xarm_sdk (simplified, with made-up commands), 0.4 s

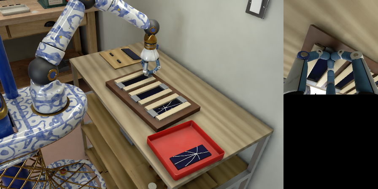R 564 -31 882, -1 0 -100, 3 -100 0, 3, tips 0 -11 132, 8 4 132, -8 5 132. Base. Camera -147 -930 1592, 48 64 -59, 81 -58 3
arm.set_servo_cartesian([564.0, -31.5, 882.4, -179.7, 0.4, 1.5])
arm.set_gripper_position(20)
arm.move_thumb(0.0, -11.3, 132.4)
arm.move_index(7.7, 4.4, 132.3)
arm.move_middle(-7.7, 4.6, 132.5)
base.move(0.0, 0.0, 0.0)

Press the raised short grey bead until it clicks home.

arm.set_servo_cartesian([564.0, -31.5, 864.4, -179.7, 0.4, 1.5])
arm.set_gripper_position(25)
arm.move_thumb(0.0, -10.3, 132.9)
arm.move_index(8.2, 4.7, 133.0)
arm.move_middle(-8.2, 5.4, 133.1)
